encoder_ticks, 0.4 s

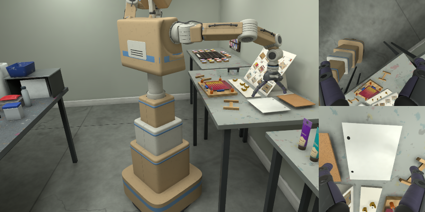R joints 97 58 -126 58 -65 19 -54, 380 -581 895, -1 0 -100, -84 54 1, 126, tips 0 -96 131, 0 96 133. L joints 143 43 -140 89 -82 35 -47, 391 427 1130, 0 0 -100, 98 18 0, 126, tips 0 101 127, 0 -103 129. Torso joints 555. Base. Camera -883 -1168 1412, 56 72 -40, 77 -63 -6
3153,2708,609,2713,1305,2260,1435,126,0,-96,131,0,96,133,3671,2540,456,3065,1120,2447,1515,126,0,101,127,0,-103,129,555,0,0,2048

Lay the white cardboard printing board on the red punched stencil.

3122,2706,615,2712,1337,2252,1445,126,0,-96,131,0,96,132,3670,2540,456,3065,1120,2447,1515,126,0,102,126,0,-103,129,555,0,0,2048
